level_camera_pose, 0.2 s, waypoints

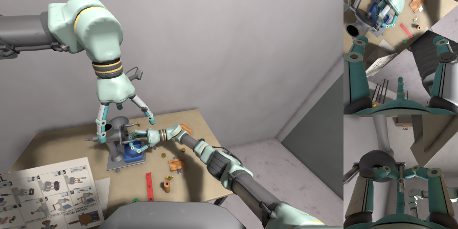R -208 499 387, -97 -1 -24, 22 -50 -84, 10, tips 0 -12 132, 12 7 131, -11 7 131. L -143 269 288, 0 100 0, 100 0 -1, 142, tips 0 82 147, 71 -41 147, -71 -41 147. Base. Camera 1468, 0 65 76, 100 0 0
R448625347403499476522450416010t500500500i500500500m500500500 L464567322500600500600500499142t500500500i500500500m500500500 B500500500

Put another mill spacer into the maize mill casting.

R447625346403498475522450416009t500499501
